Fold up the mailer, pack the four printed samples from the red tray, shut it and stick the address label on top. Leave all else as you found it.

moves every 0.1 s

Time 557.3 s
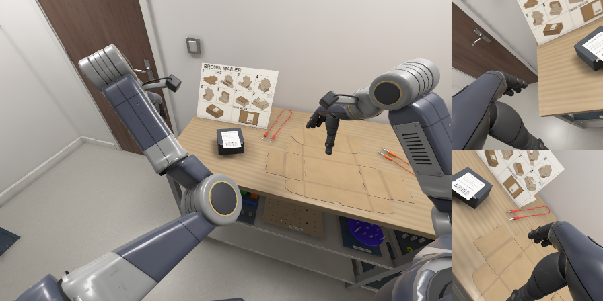C544 R569582353500600500491500600096t515488623i521606624m504606625r487607622l472604602e613579283 L450578361500600500509500400096t515512623i521394624m504394625r487393622l472396602e493574294 E495544

R499499499 L499499499
R499502499 L499502499
R499507498e500508501 L499508498e500508500
R499512498e500513501 L499512498e500513501
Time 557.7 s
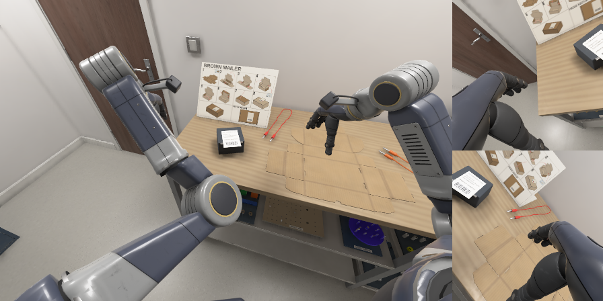C544 R569582353500600500491500600096t515488623i521606624m504606625r487607622l472604602e613579283 L450579361500600500509500400096t515512623i521394624m504394625r487393622l472396602e493573294 E495544

R499510499e499512502 L499510499e499512501
Re499506501 L499504499
hold
hold
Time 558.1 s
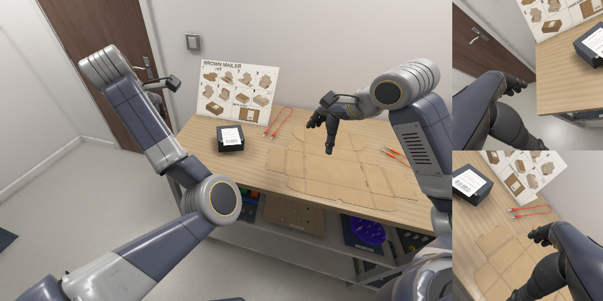C544 R569582353500600500491500600096t515488623i521606624m504606625r487607622l472604602e613580283 L450579361500600500509500400096t515512623i521394624m504394625r487393622l472396602e493574294 E495544

R499500498
hold
hold
L497498500501500500500
L493494502503499500500
